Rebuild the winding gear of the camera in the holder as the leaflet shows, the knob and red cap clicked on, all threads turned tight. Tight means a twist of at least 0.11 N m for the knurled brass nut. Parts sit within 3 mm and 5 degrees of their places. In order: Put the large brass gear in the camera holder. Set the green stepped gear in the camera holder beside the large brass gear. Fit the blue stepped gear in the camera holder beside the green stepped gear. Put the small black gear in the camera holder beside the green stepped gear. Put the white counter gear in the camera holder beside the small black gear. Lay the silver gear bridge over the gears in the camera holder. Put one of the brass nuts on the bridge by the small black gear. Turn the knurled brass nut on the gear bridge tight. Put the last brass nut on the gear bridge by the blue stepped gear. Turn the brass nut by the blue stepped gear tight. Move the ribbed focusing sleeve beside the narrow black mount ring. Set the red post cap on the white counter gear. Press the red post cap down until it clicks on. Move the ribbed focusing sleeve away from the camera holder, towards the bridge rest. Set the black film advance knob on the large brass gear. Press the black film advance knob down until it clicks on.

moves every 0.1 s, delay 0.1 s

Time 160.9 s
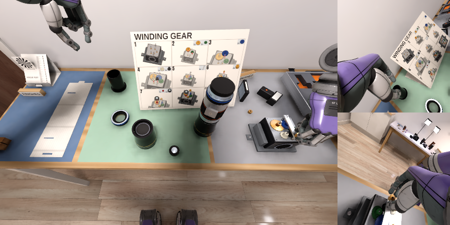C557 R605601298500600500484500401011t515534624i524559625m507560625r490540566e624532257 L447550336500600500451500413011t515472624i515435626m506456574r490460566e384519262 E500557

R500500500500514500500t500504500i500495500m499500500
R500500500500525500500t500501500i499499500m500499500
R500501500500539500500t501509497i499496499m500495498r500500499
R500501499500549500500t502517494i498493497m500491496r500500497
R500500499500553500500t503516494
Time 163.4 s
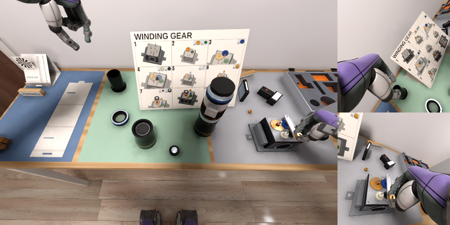C557 R605601297499600500563501578006t514536624i524558625m505557624r490543556e629526219 L447550335500600500451500413011t515472624i515435626m506456574r490460566e384519262 E500557

R501499502500555499500
R501499502499556499500
R502499502499555499500e494507558
R502499502499554499500i498489495m501494497
R502499502499544499500
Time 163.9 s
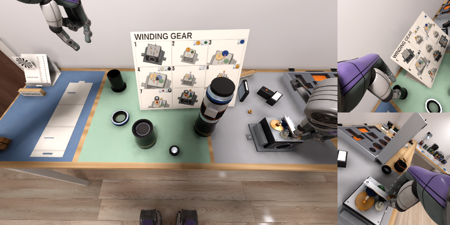C557 R605602298500600500598501480006t513536624i524557625m506557625r490543556e627531248 L447550336500600500451500413011t515472624i515435626m506456574r490460566e385519262 E500557

R502499501499532499500e494499523
R502499501499518500500
hold
Rt505521491i497491497m499491496
hold
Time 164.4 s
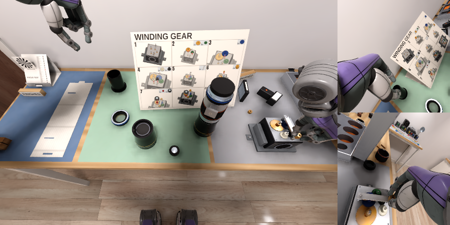C557 R605602298499600500591501459006t513536624i524556624m506559625r490543556e626531254 L447550336500600500451500413011t515472624i515435626m506456574r490460566e385519262 E500557

Rt504516494i498494498m500493497
R501499500499499499500t501506499i500497499m501498499
R501499499499495499500t500499500i501500499m501501500
R501499500499486500500t500499500i501501499m500501500
R501499500500475500500t500499500i500502500m500502500
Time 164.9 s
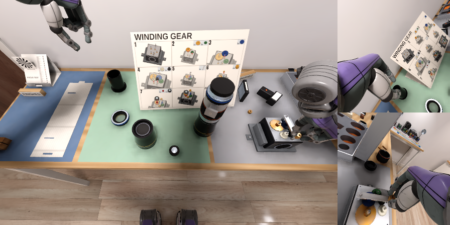C557 R605602298500600500595500468010t513533624i525557624m507560625r490543556e626531253 L447550336500600500451500413011t515472624i515435626m506456574r490460566e384519262 E500557

R501500499500461500500t500499500i500503500m500503500
R500500499500450500500t500498499i500503500m500504499
R500500499500446500500t500498499m500502500
R500500499500445500500
R500500499500444500500e498493436
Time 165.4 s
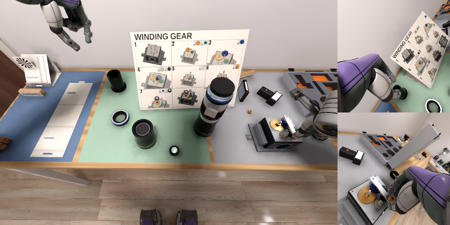C557 R605602298500600500584500554016t513531624i525560624m507564625r490543556e630529230 L447550336500600500451500413011t515472624i515435626m506456574r490460566e384519262 E500557

R500500499500446500500t501499501i500502501r500499504
R500500499500448501500i499502501r500497506
R501500499500451501500t502500501i499503501r500498508
R502500500501458501500
R501499500501467501500t501500500r500500504e498485494
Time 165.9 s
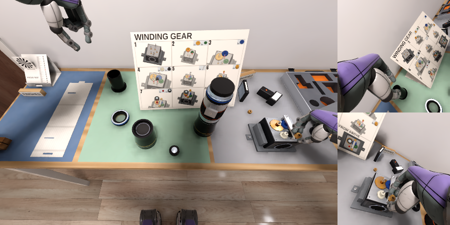C557 R605602297501600499507501600018t515530625i524563625m507563625r490540564e627522210 L447550336500600500451500413011t515472624i515435626m506456574r490460566e384519262 E500557

R501499500501474501500
R501500500500475500500
R501501501500475500500r500500501
R501500501500475500500
R501500501500476500500e502512503
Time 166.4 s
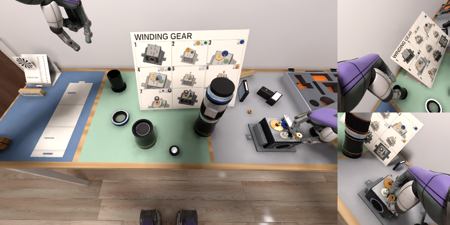C557 R605602298501600500461501592019t515530624i524563625m507563625r490540566e627516213 L447550336500600500451500413011t515472624i515435626m506456574r490460566e384519262 E500557

R499500500501475500500e502521501
R499500500500472500500
R500500500500463500500
R500500500500452500500
R499500500500446500500
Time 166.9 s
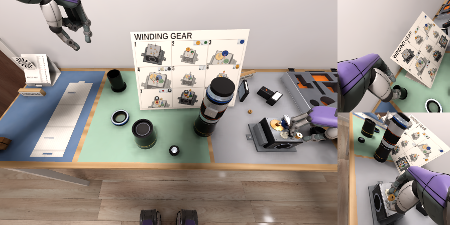C557 R605601297500600501409500542019t515530624i524563625m507563625r490540566e629525220 L447550336500600500451500413011t515472624i515435626m506456574r490460566e384519262 E500557

R500500500500444500500
R500500501500443500500
R500500501499444500500
R500501500499444499500e495506545
R500501500500445499500
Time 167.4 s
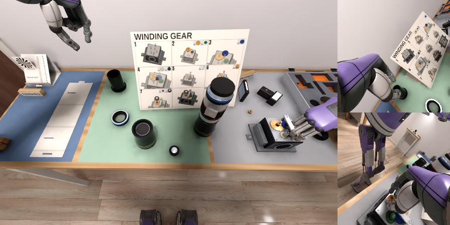C557 R605601297499600501418499442019t515530624i524563625m507563625r490540566e628530244 L447550335500600500451500413011t515472624i515435626m506456574r490460566e384519262 E500557

R501499501500445499500
R501501500500445498500
R501501500500455498500
R500501500500467499500
R500501500500482499500
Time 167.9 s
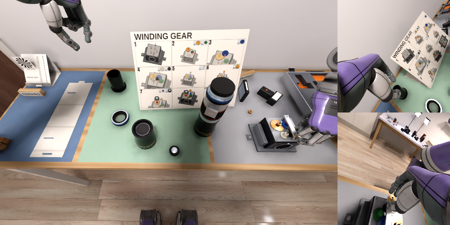C557 R605601298499600500482500402019t515530624i524563625m507563625r490540566e625532257 L447550336500600500451500413011t515472624i515435626m506456574r490460566e384519262 E500557

hold
R500500500499499500500
hold
R500500500500500500500
Rt500503500i500498500m500498500
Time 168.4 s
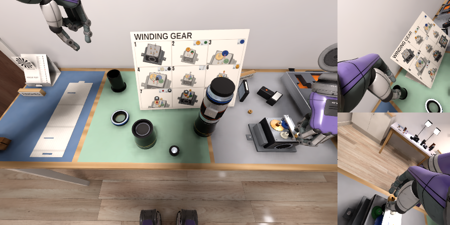C557 R605601298500600500488499401019t515530624i524563625m507563625r490540566e624532258 L447550336500600500451500413011t515472624i515435626m506456574r490460566e384519262 E500557

R500500500500501500500t500506500i500496500m500495500
R500501500500502500500i500495500
R500501500500503500500t500505500i500495500m500495500
R500500500500506500500t500500499i500495500m499500500
R500500500500514500500i500497500m500501500
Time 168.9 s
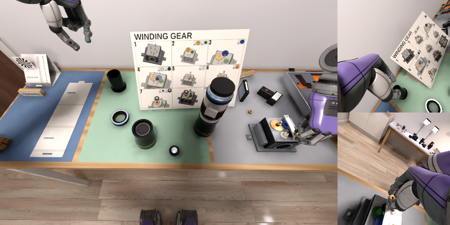C557 R605601298499600500483500401010t515534625i524558626m506560626r490540566e624532257 L447550336500600500451500413011t515472624i515435626m506456574r490460566e384519262 E500557

R500500500500523500500t501510497i499497499m500495498r500500499
R500500500501537500500t502518495i498494498m500491497r500500497
R500501500501548500500t502516496m499492497
R500500499500553500500t502516495i498493497r500500497
R500500500500556500500t502518493i498491496m499491496r500500497
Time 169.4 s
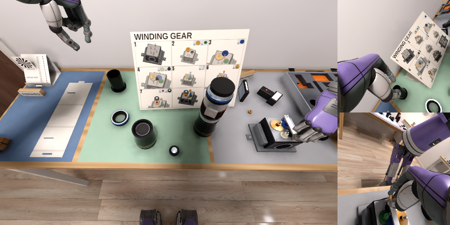C557 R605601298500600500415500447007t515536624i523557625m506559625r490540563e627531248 L447550336500600500451500413011t515472624i515435626m506456574r490460566e384519262 E500557

R499500500500555500500t502520492i498490496m500490495r500500497
R499500500501554500500t502518493i498491496m500491495r500500497
R499500500501555501500t501515495i499493497m500493497r500501497e502491454
R500500500501555501500t501518494i498492497m500492497
R500500501500555500500t501520493i498491497m500491496r500501498e496492455
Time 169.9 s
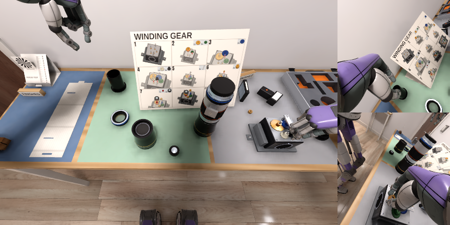C557 R605601297501600500411500545007t515536624i524557625m506559626r490541558e629526224 L447549335500600500451500413011t515472624i515435626m506456574r490460566e384519262 E500557

R500500501500553500500t502522491i498490496m499489495r500501498
R500500502501543500500
R500500502501532500500r500501499
R500500502501527500500e497482496
R501500502500526500500
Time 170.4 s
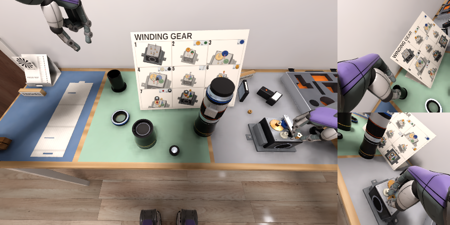C557 R605602297501600500456500590006t515536624i524556625m505558625r490543556e627519212 L447550336500600500451500413011t515472624i515435626m506456574r490460566e384519262 E500557

R500500502500525500500
R500500502500525500500
R501500502500526501500
R501500502500527500500
R501500501500530499500e501519497
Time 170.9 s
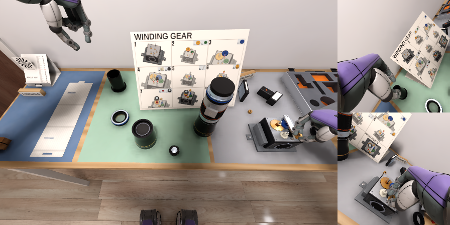C557 R605602297500600499507501600006t515536624i524556625m505558625r490543556e627519210 L447550336500600500451500413011t515472624i515435626m506456574r490460566e384519262 E500557

R501501502500539500500
R501500502500548500500
R501500502500553499500
R502500502500555499500
R502500502500556499500
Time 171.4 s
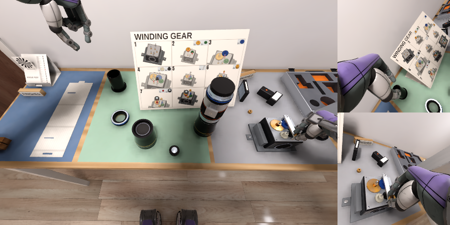C557 R605602298499600500577500563006t515536624i524556625m505558625r490543556e630528225 L447550336500600500451500413011t515472624i515435626m506456574r490460566e384519262 E500557

R502500501499555499500
R502500501499555499500
R502500500499554500500e492501548
R502500500499545500500
R501499500498532499500
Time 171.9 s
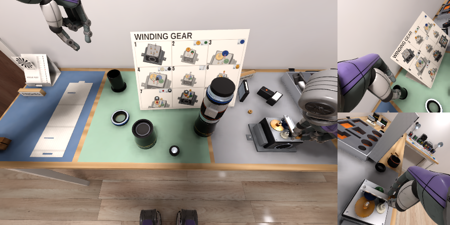C557 R605602298500600501595501467006t514536624i524555624m505558625r490543556e627531251 L447550336500600500451500413011t515472624i515435626m506456574r490460566e385519262 E500557

R501499500498517500500
R501500500499506500500
hold
hold
R501500499499498500500t502517494i498494498m500492496
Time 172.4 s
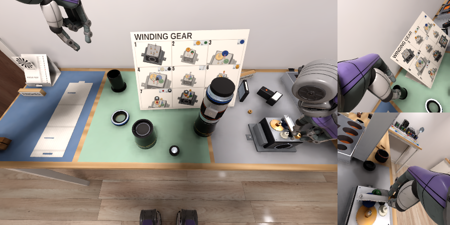C557 R605602298500600500591500459006t514536624i524555624m505558625r490543556e626531254 L447550336500600500451500413011t515472624i515435626m506456574r490460566e385519262 E500557

R501500499499495500500t500506499i499498500m500497499
R501500499499486500500t500499500i500501500m500501500
R501500499499475501500t500499500
R500500499500461501500t500499499i500502499m500502500
R500500499500450500500t500499499i500502500m500503500
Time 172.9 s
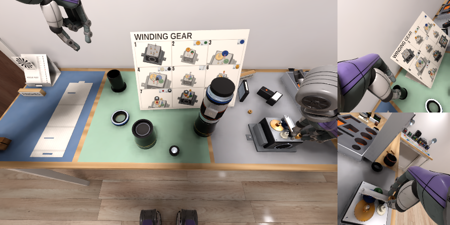C557 R605602298500600500600500495011t515532625i524557624m505559625r490543556e628531247 L447550336500600500451500413011t515472624i515435626m506456574r490460566e384519262 E500557

R500500499500446500500t500497499i500504500m500504500
R500500499500445500500
R500500499500445500500e498494437
R500500499500445500500i500502500r500499504
R499501499500447501500i500502501m501501500r500499505
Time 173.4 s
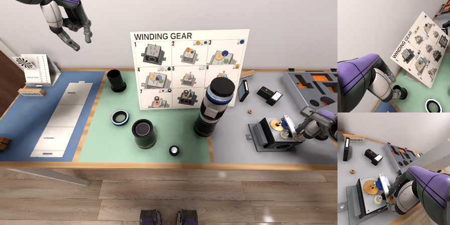C557 R605602298501600499556501583018t514530624i524561624m505563625r490542557e628527217 L447550336500600500451500413011t515472624i515435626m506456574r490460566e384519262 E500557

R500500499500451501500t500500501i500502501r500499505
R501499500501458501500r500499505
R502499501501468501500i500501500r500499505e498486495
R501500501501474501500
R500500501501475501500t501500500
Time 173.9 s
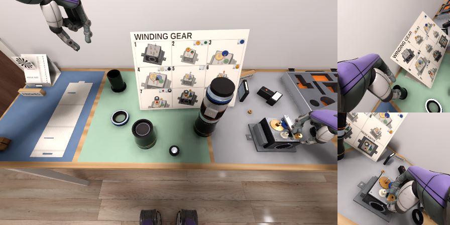C557 R605602297500600500483500599019t514529625i524564625m506564625r490541566e627519210 L447550336500600500451500413011t515472624i515435626m506456574r490460566e384519262 E500557

R501500501500475500500
R501500501500475500500
R500500500500475500500
R500500500500474500500e503518503
R499500500500472500500
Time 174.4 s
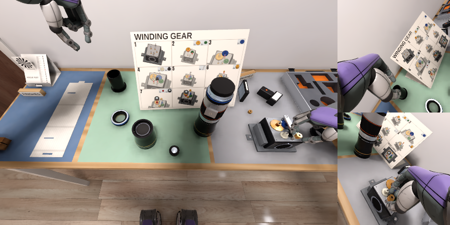C557 R605602298501600500444501583020t515529625i524564625m506564625r490541566e628520214 L447550336500600500451500413011t515472624i515435626m506456574r490460566e384519262 E500557

R500500500500463500500
R500501500500452500500
R500499501500445501500
R500499501500443500500
R500500500500444500500
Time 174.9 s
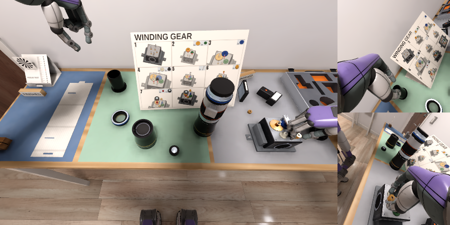C557 R605602298500600501400500500020t515529625i524564625m506564625r490541566e630528231 L447551336500600500451500413011t515472624i515435626m506456574r490460566e384519262 E500557

R500501500499445500500
R500501500499445499500
R500501500500444499500
R501501500500444499500e492505534
R501501500500446498500
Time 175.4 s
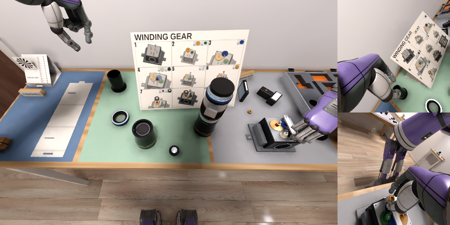C557 R605602298498600500440499420020t515529625i524564625m506564625r490541566e626532252 L447550336500600500451500413011t515472624i515435626m506456574r490460566e384519262 E500557

R500500501500454498500
R500500500500467499500
R501500500499481499500
hold
R500501500500499500500
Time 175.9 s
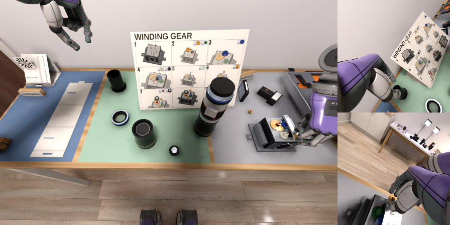C557 R605601298500600500488499401020t515529625i524564625m506564625r490541566e624533258 L447550336500600500451500413011t515472624i515435626m506456574r490460566e384519262 E500557

hold
R500500500
Rt500503500i500498500m500497500
R500500500500501500500t500506500i500495500m500495500
R500500500500502500500m500495500
R500500500500503500500t500505500i500495500m500494500
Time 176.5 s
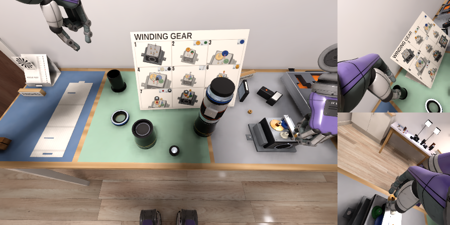C557 R605602298499600500487500401012t515534625i524560625m506560626r490541566e624533257 L447550336500600500451500413011t515472624i515435626m506456574r490460566e384519262 E500557

R500500500500505500500t500500499i500495500m500499500
R500500500500514500500i500495500
R500501500500524500500t500509498i499497499m500495498
R500500500500537500500t501517495i498495497m500491496r500500497
R500500500501548500500
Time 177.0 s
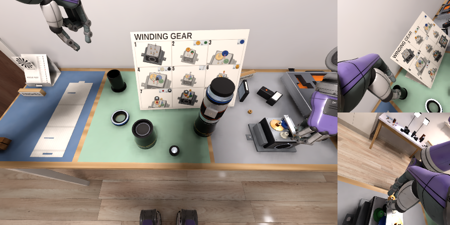C557 R605602298500600500459500409008t515535624i524557626m506559626r490541566e626533254 L447550336500600500451500413011t515472624i515435626m506456574r490460566e384519262 E500557

R500500500500553500500t502517494i499493497m499491496r500500497
R500500500500554500500t502517494m499490496r500500497
R499500500500555500500t502519493i498491497m499489495
R499500500501554500500t502516495i498493498m500491496r500500497
R499500500501555500500r500500497e502490453 Le501500500
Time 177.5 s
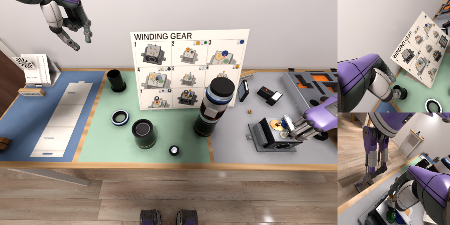C557 R605602298500600500401500486006t516536624i524557625m506558626r490541561e629528234 L447550336500600500451500413011t515472624i515435626m506456574r490460566e384519262 E500557

R500500500500554500500t502518494i498492497m500491496
R500500501501553501500t502521492i498491496m499490495r500501498
R500500501501553500500t502523491i498490496m499488495r500501498e494486463
R500500501500545500500m499488494
R500500501501532500500r500501499
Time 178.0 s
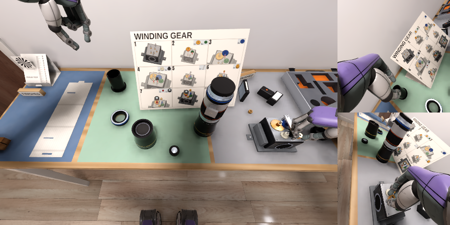C557 R605601297501600500439501579006t516536624i525556625m506558626r490542557e628521214 L447550335500600500451500413011t515472624i515435626m506456574r490460566e385518262 E500557

R500500502501527500500
R500500501500526501500t502520492i497492497m499489495r499501499
R500500501500526501500t502523491i497491497e499497493
R500500501500526500500t502519492i498493497m500490495
R501500502500527500500t502516494i498494497m500492496
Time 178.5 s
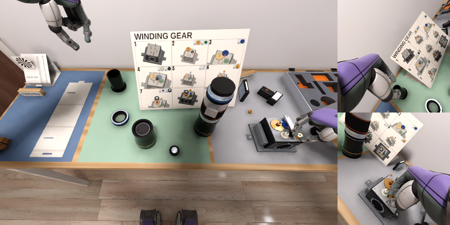C557 R605602297500600500479500598006t515536624i524556625m506558626r489543556e627518210 L447550336500600500451500413011t515472624i515435626m506456574r490460566e384518262 E500557

R501500502500528500500
R501500501500534500500i498494498e501519500
R501500501500542500500t503519493i499493498m500491496
R501500502500549499500t503516494i499494498
R502500502500553499500t504517494e509515545
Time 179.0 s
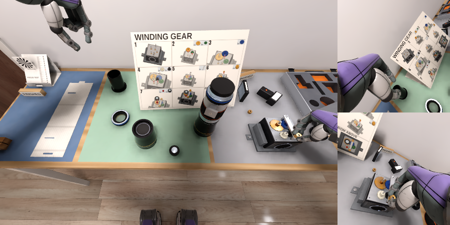C557 R605602298500600499550501586007t513536624i524556625m506559626r489543555e628527215 L447550336500600500451500413011t515472624i515435626m506456574r490460566e384519262 E500557

R502500501500556500500t506520493i498493497m499489495
R501500501500555500500t508523492i498492497m499489495
R501500501499556499500t509524491
R502500500499556499500
R501500501499551500500t512523491e491499546
